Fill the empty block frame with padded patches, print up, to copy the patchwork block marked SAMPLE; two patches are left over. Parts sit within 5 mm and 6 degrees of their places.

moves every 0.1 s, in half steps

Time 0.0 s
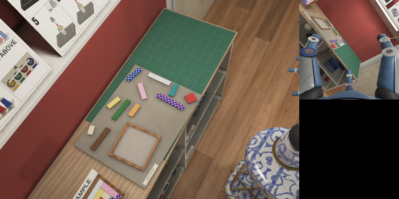C560 R629782432402508516513471595142t500418647i571541647m429541647e654717381

hold
R500498500t500506500i495497500m505497500
R500494500t500512500i490494500m510494500
R500494500t500511500i490494500m510494500
R500496500t500509499i491495499m509495499
Rt500506500i491495500m509495500
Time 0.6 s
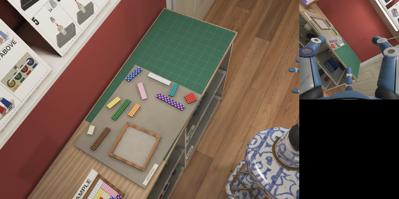C560 R629781432402508516513471595124t500430647i561535647m439535647e653717380

Rt500505500i490495500m510495500
Rt500506500i490494500m510494500
Rt500507500i490494500m510494500
Rt500508500i490494500m510494500
Rt500508500i490494500m510494500
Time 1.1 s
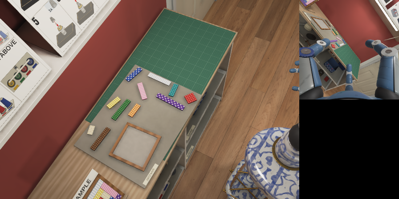C560 R629781432402508516513471595093t500441647i545526647m455526647e653717380

Rt500508500i496498500m504498500 B503500502
Rt500508500i496498500m504498500 B511502505
Rt500509500i497498500m503498500 B521503509
Rt500505500i499499500m501499500 B531505514
Rt500510499i485491497m515491497 B538506518
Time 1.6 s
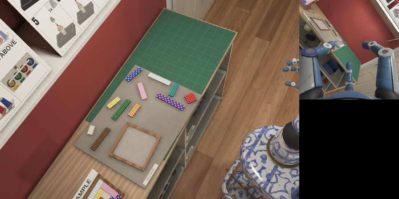C560 R620781436401507514511471595074t500453647i538522647m462522647e646717385

Rt500503500i499499500m501499500 B544507520
Rt500502500 B548508521
B549508522
B548508522
Ri501501500 B544507520
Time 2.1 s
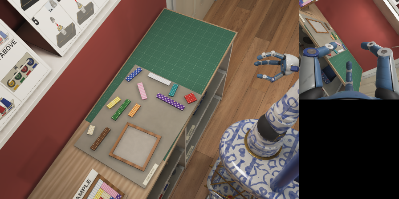C560 R595781445401508507504471596069t500457647i536521647m464521647e622717396

B539506517
B530505514
B521503510
B511502505
hold
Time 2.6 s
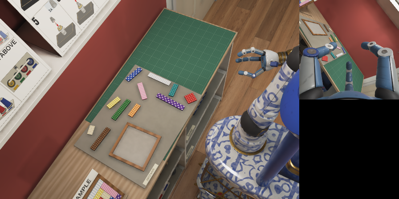C560 R576781450400508502499471596069t500457647i537521647m463521647e608717402

hold
hold
hold
hold
hold
R498502501
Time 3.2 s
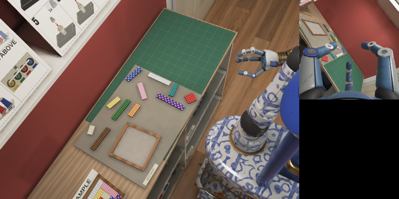C560 R576781450400508502500471596069t500457647i537521647m463521647e608717402

R493506504501498497500
R485514510502496495500
R475524516503492494500e496504522
R464534522506490490500e493506533
R452544526508488485500e487506539
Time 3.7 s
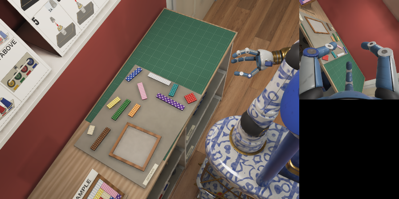C560 R572785452401511498494469595069t500457647i537521647m463521647e608718407

R444552526508486482500e483506543
R435560523508484482500e476510549
R430566522511482478500e468510551
R425570518513480477500e459510550
R424572511514478476500e451510549
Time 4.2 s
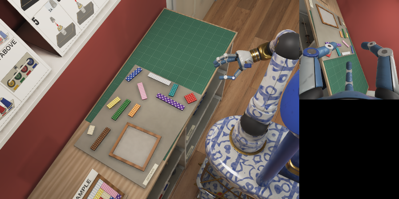C560 R554803459406529483472463589070t500457647i537521647m463521647e601721420

R426572506514478476500e446510543
R428568500516478475500e442508536
R435566497515478478500e441508530
R444558494516480480500e443508521
R452550492513482482500e449506514
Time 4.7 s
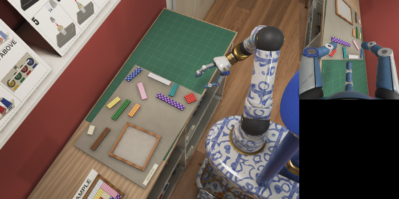C560 R536821459418549470448459575070t500457647i537521647m463521647e587724431

R461538491512486484500e459504508
R474528494509490491500e469502505
R486516496506494494500
R495506498
hold
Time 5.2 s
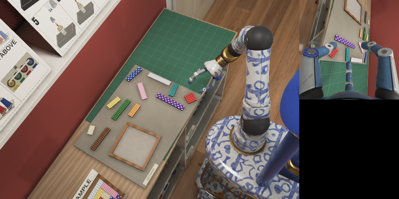C560 R530828457425557466438459567070t500457647i537521647m463521647e580725432

hold
hold
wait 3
R498510501501500497500
R496522500
R493542499503502494500
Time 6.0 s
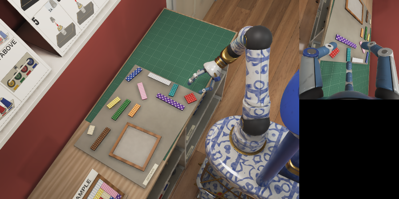C560 R529831457426559467438460567070t500457647i537521647m463521647e580726433

R492558498504502491500
R492566498505502488500
R492562498505502488500
R495546498
R497528499
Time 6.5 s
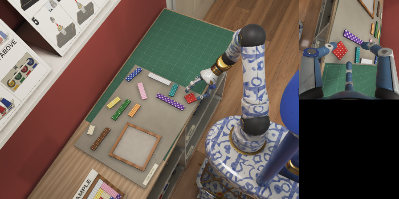C560 R528846457430565470436462567070t500457647i537521647m463521647e577731441

R500514500
hold
hold
R500498500
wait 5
R491504496499500498500
